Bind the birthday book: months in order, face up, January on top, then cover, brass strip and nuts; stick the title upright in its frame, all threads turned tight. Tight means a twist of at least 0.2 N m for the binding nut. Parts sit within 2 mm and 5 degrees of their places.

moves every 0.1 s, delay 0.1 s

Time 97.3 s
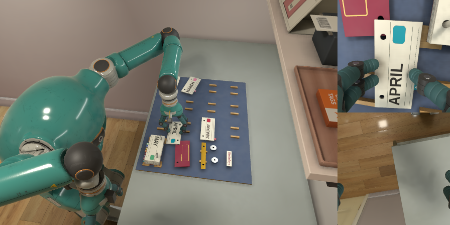C545 R457674328501600500528500596126t500425646i512574647m488574647e385633315 L504731448513599492402514514038t500528646i512473647m488473647e500668528

L500492500t500485496
L500483499
L497470495
L491461489
L479471474502501503500e513483467
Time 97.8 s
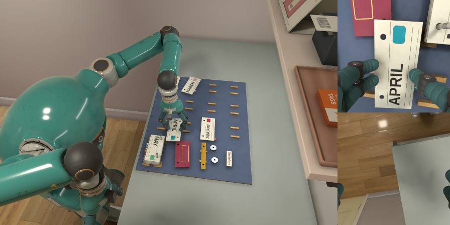C545 R457674328501600500528500596126t500425646i512574647m488574647e385633315 L504723448513599492402514514038t500528646i512473647m488473647e500665527

L469487459504501506500e523489448
L465498454504501508500e522494440
L468503459504501508500e516497445
L476505471502501506500
L486506483501500503500
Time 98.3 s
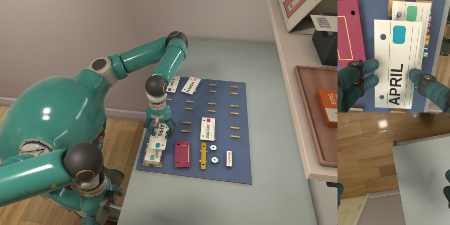C545 R457674328501600500529500596126t500425646i512574647m488574647e385633315 L488716429503600498401503516038t500528646i512473647m488473647e508660501

L494505493
hold
hold
hold
L501501501498500500500
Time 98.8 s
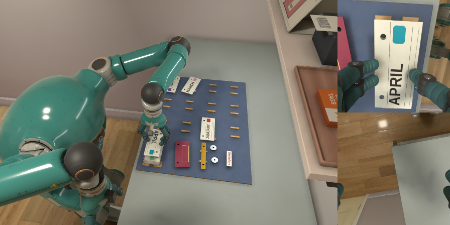C545 R457674328501600500529500596126t500425646i512574647m488574647e385633315 L484718424500600499401500516038t500528646i512473647m488473647e510660495

L501502501496500500500
L500503501
L500504500
L500505499
L500506500
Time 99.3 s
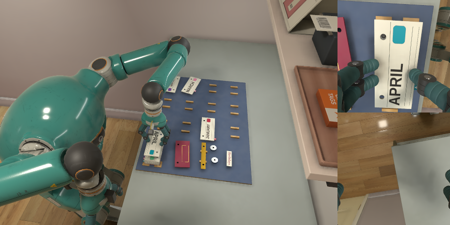C545 R457674328501600500528500596126t500425646i512574647m488574647e385633315 L484719425500600496401501516038t500528646i512473647m488473647e510662497

L500507500
L500509500
L500510500
L500510500
L500507500
